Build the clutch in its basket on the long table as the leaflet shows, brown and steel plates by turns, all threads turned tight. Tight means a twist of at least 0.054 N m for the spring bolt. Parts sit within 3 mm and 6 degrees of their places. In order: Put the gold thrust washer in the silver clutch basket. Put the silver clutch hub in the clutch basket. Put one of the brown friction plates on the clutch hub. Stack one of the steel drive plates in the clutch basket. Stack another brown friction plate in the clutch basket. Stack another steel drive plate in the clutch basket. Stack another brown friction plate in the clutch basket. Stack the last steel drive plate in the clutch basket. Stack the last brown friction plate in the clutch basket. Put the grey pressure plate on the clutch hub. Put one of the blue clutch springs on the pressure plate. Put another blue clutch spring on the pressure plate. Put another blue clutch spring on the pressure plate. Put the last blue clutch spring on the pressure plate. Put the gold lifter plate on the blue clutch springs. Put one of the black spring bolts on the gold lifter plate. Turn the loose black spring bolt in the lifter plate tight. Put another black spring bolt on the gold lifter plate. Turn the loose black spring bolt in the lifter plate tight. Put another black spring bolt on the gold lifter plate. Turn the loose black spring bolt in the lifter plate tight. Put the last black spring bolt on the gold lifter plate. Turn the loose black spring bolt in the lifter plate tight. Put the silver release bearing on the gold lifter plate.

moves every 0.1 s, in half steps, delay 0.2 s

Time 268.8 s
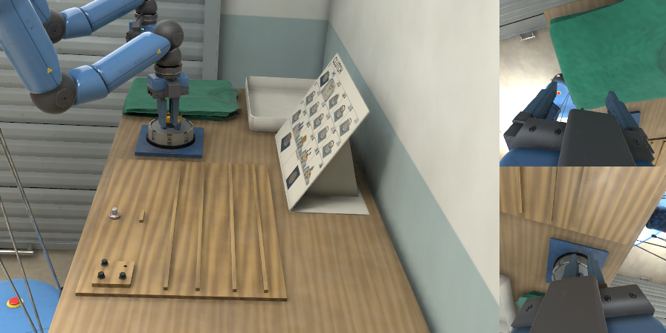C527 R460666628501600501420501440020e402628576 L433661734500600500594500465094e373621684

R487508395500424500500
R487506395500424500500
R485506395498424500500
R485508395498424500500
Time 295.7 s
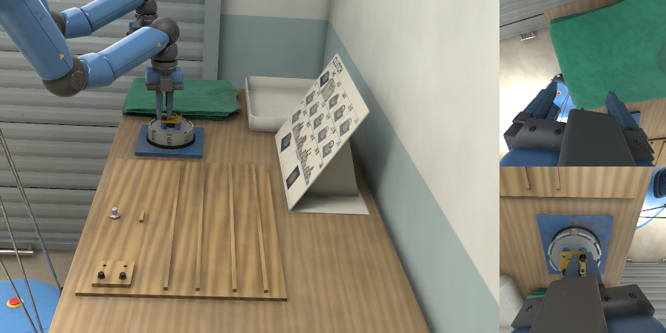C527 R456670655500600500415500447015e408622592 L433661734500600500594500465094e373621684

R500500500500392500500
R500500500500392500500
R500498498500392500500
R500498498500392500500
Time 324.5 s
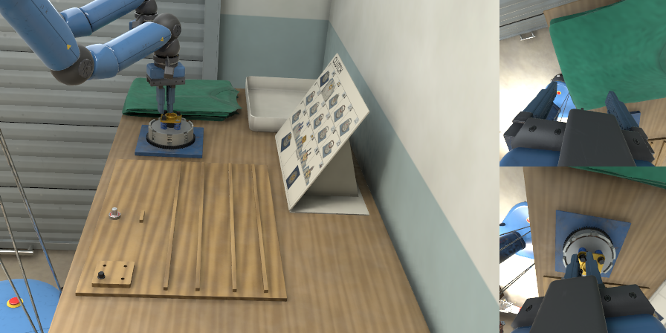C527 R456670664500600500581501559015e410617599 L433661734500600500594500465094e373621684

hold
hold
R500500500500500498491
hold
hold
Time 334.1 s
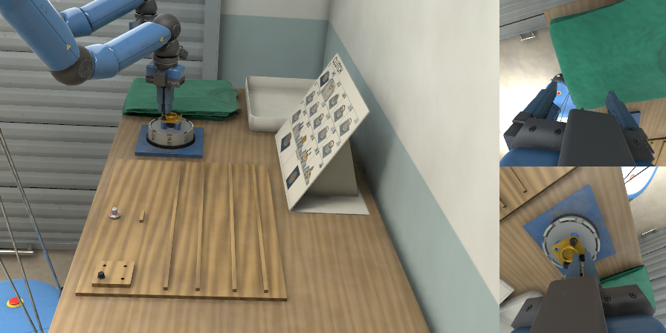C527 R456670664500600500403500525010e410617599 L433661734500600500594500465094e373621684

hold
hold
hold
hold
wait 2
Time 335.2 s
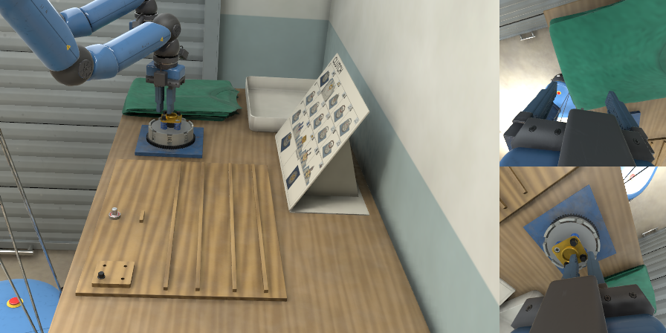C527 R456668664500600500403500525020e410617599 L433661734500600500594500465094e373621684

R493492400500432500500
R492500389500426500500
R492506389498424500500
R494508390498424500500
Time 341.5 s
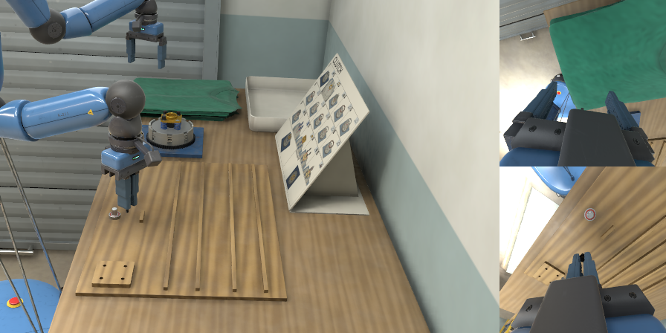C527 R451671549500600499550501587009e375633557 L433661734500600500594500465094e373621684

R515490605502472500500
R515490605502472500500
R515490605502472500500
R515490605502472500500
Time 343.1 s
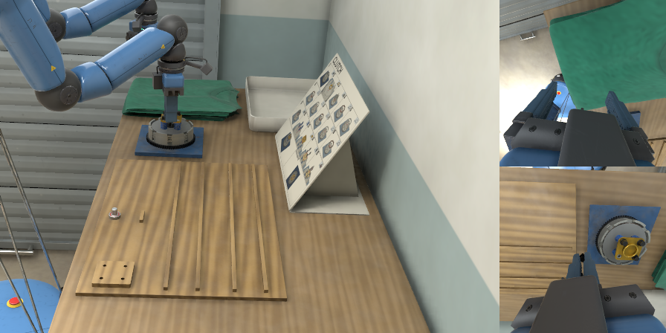C527 R463663642500600499467501594009e409624585 L433661734500600500594500465094e373621684

R510514575502478500500
R506522542
R501520512
R500512498500500500500
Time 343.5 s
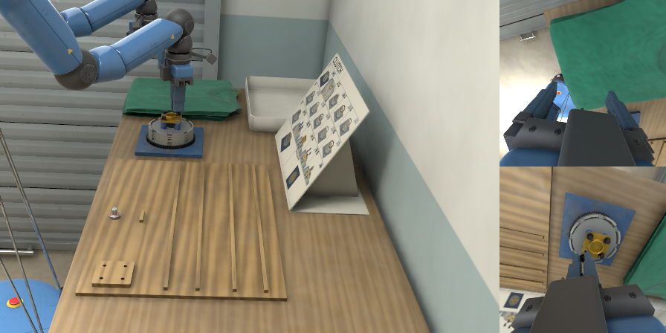C527 R465665656500600500456500590009e414618595 L433661734500600500594500465094e373621684

hold
hold
hold
R500504500
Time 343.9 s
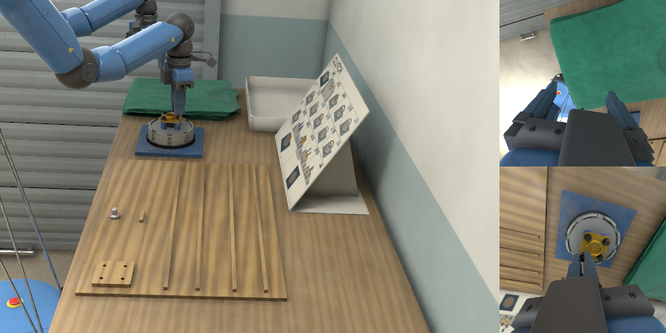C527 R465667655500600500456500590009e414618595 L433661734500600500594500465094e373621684

R500506500
R500508500
R500510500
R500510500
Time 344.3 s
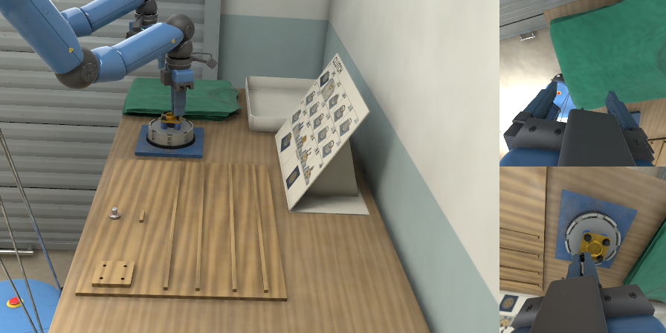C527 R465668656500600500456500590009e414618595 L433661734500600500594500465094e373621684

R500508498
R500504498
R500502500
R500502500
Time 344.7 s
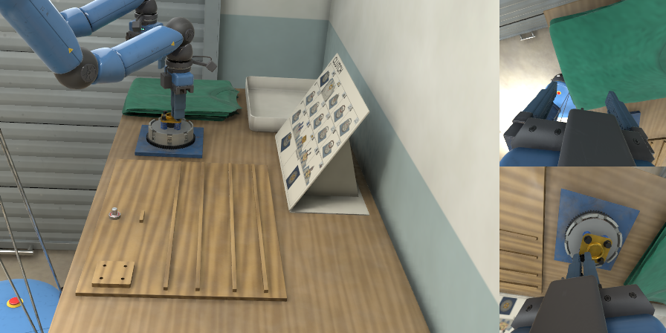C527 R465670655500600500456500590009e414618595 L433661734500600500594500465094e373621684

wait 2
R500502500500546500500
R500502500500592500500
R500502500500608500500
R500502500500610500500
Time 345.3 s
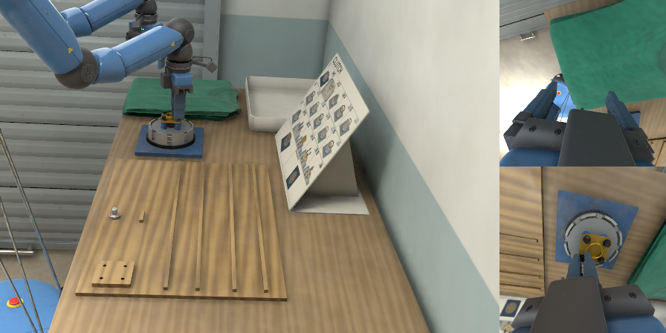C527 R465670655500600500488500599009e414618595 L433661734500600500594500465094e373621684

R500502500500610500500
R500502500500610500500
R500502500500610500500
R500502500500610500500
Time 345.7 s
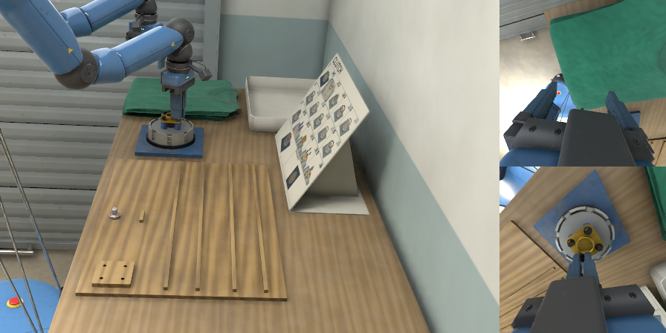C527 R465670655500600500566500575009e414618595 L433661734500600500594500465094e373621684

R500502500500610500500
R502502502500610500500
R502502502500610500500
R500502500500612500500
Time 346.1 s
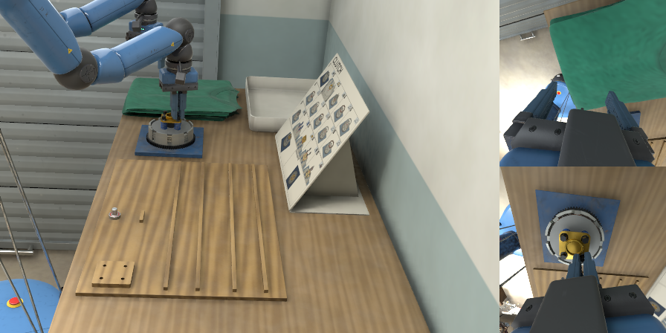C527 R465670655500600500600500502009e414618595 L433661734500600500594500465094e373621684

R502502500500610500500
R502502500500610500500
R502500500500610500500
R502500500500612498500
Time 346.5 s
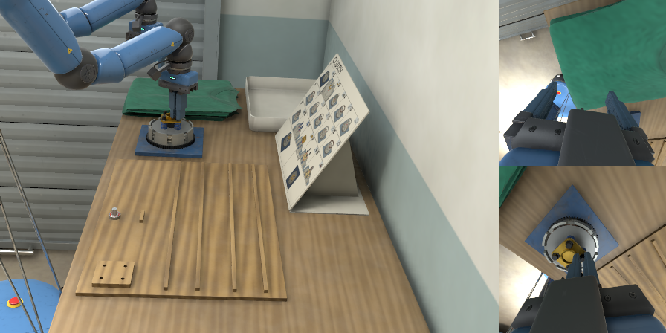C527 R465670655500600500576500435009e414618595 L433661734500600500594500465094e373621684

R502500500500610498500
R502500500500608500500
R502500500500610500500
R502500500500610500500
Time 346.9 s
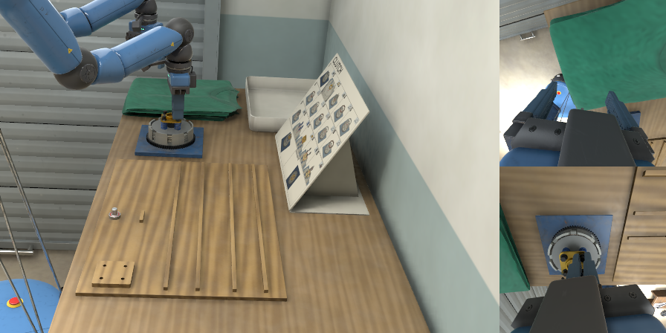C527 R465670655500600500491500400009e414618595 L433661734500600500594500465094e373621684

R502500500500608498500
R502500500500608498500
R502500500500610500500
R502500500500610500500
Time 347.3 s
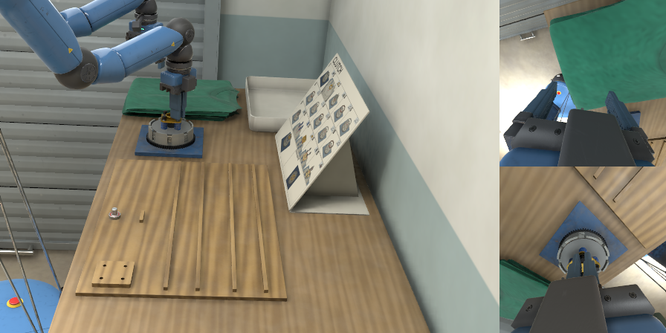C527 R465670656500600500420500440009e414618595 L433661734500600500594500465094e373621684

R502500500500608498500
R500500500500600498500
R500500498500562498500
R502500498500522500500
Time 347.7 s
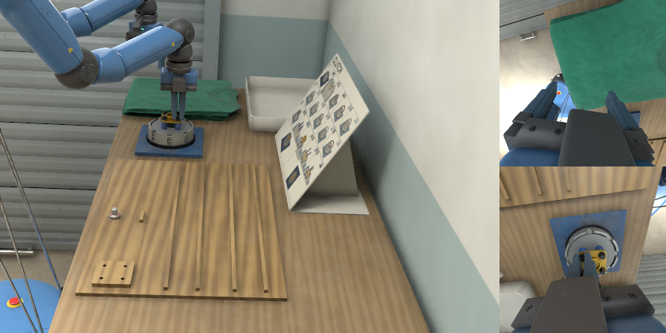C527 R465670656500600500401500517009e414618595 L433661734500600500594500465094e373621684

hold
hold
R500500500500500498510
R500500500500500498507
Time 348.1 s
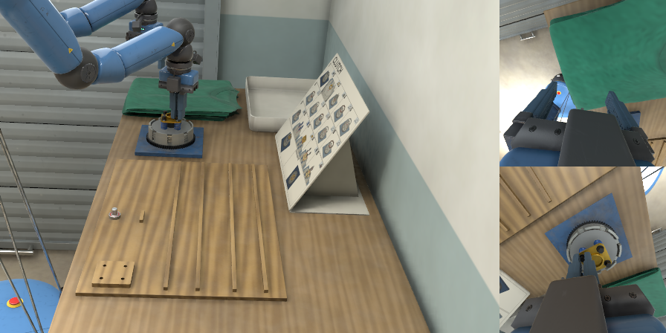C527 R465670655499600500404499527009e414618595 L433661734500600500594500465094e373621684

hold
hold
hold
hold
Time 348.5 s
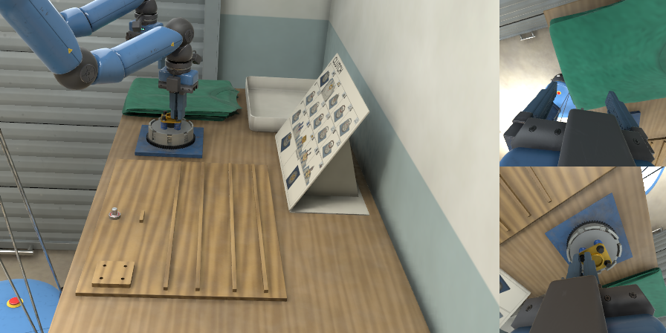C527 R465670655500600500404500527018e413618595 L433661734500600500594500465094e373621684

R500500500500492500500
R500500500500454500500
R500498500500416500500
R500498498500398500500
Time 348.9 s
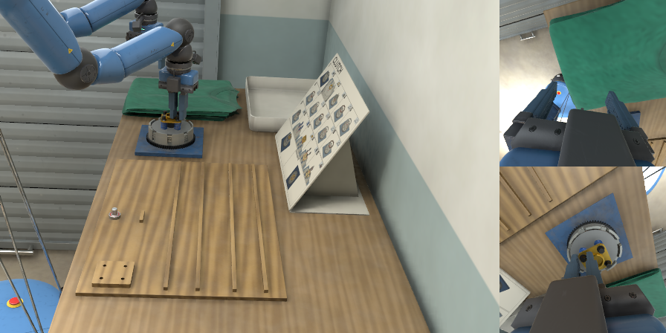C527 R465670656500600500402500520016e414618595 L433661734500600500594500465094e373621684

R500500498500396500500
R500500500500396500500
R500500500500394500500
R498498500500396500500
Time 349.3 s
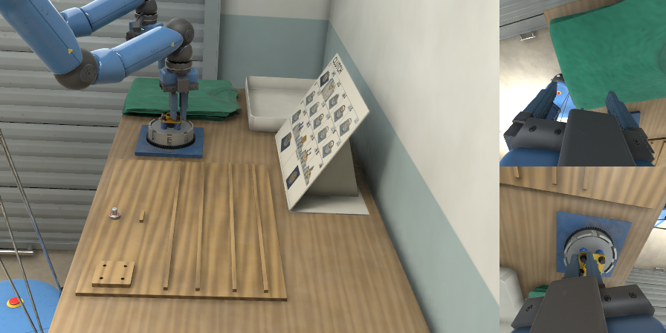C527 R465670655500600500416500446016e413618595 L433661734500600500594500465094e373621684

R498498500500396500500
R500500500500396500500
R500500500500394500500
R500498500500396500500
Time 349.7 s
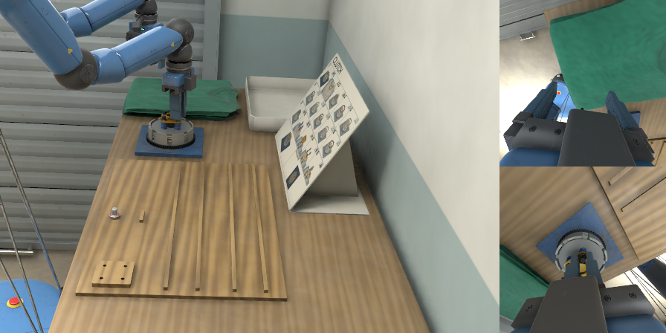C527 R465670655500600500490500400016e413618595 L433661734500600500594500465094e373621684

R500498500500396500500
R500500500500396500500
R500500500500394500500
R500500500500394500500
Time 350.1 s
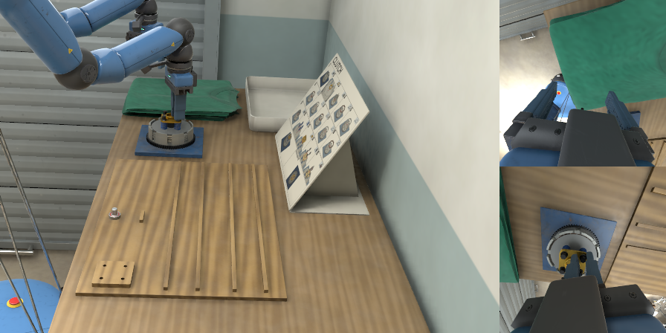C527 R465670655500600500557500418016e414618595 L433661734500600500594500465094e373621684

R500498500500396500500
R500498498500396498500
R500500498500396498500
R498500500500396500500
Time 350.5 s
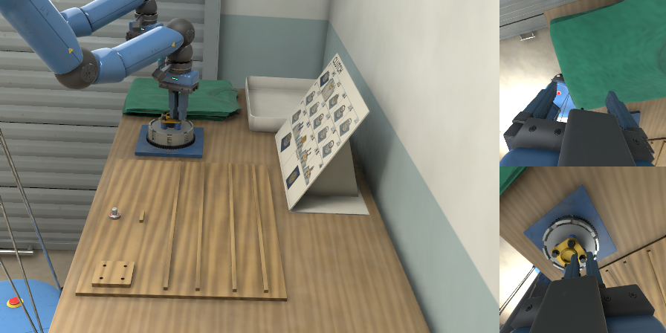C527 R465670656500600500599500484016e414618595 L433661734500600500594500465094e373621684

R498498500500394500500
R500500500500396500500
R500500500500396500500
R500498500500394500500
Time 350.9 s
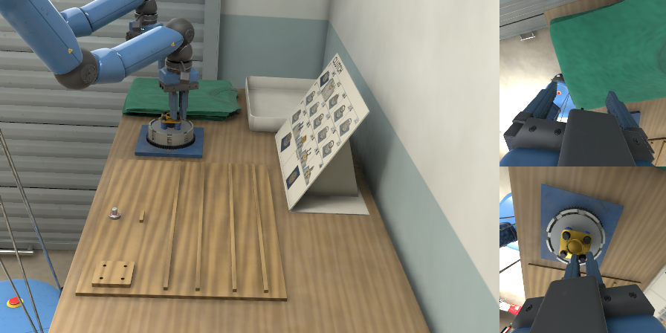C527 R465670655500600500580500561016e414618595 L433661734500600500594500465094e373621684

R500498500500394500500
R500500500500396500500
R500500500500404500500
R500500500500440500500
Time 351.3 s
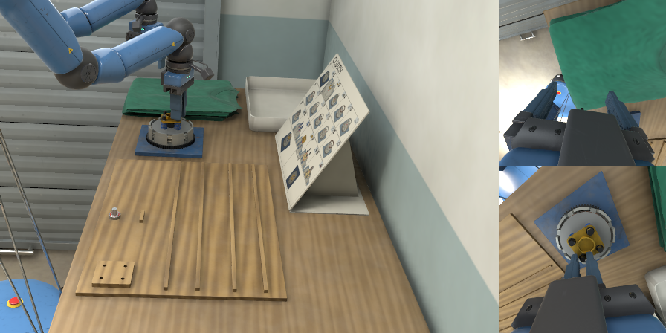C527 R465670656500600500511500599016e414618595 L433661734500600500594500465094e373621684

hold
hold
hold
R498498498500500500491
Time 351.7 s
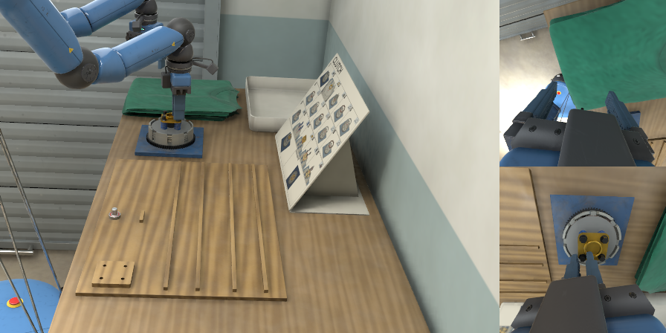C527 R465670656500600500475500597016e414618595 L433661734500600500594500465094e373621684

hold
R500500500
hold
hold
hold
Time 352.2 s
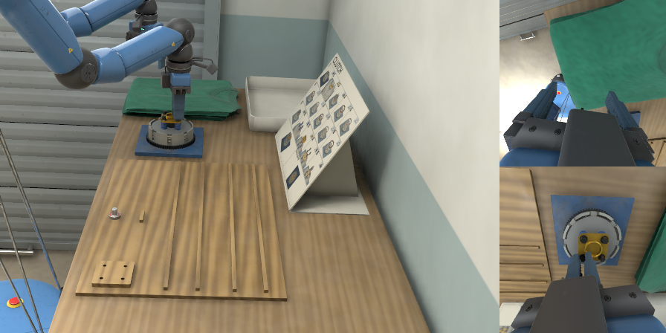C527 R465670655499600500475500597009e414618595 L433661734500600500594500465094e373621684

R500500500500524498497
R500500500500570498497
R500500500500600500497
R500500500500608500497
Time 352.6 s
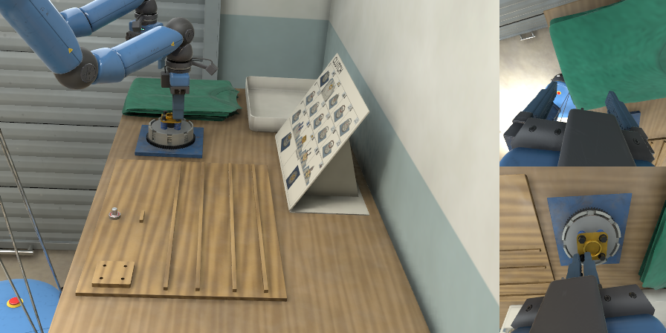C527 R465670655500600500510500600009e414618595 L433661734500600500594500465094e373621684

R500500500500608500497
R500500500500608500497
R500500500500608500497
R500500500500610498497
